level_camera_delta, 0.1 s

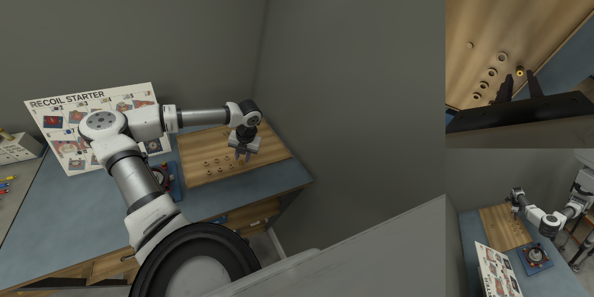R 80 517 389, 1 100 1, 93 0 -36, 29. Base. Camera 573, 0 76 65, 100 0 0

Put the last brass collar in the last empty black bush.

R500502500 B500500500
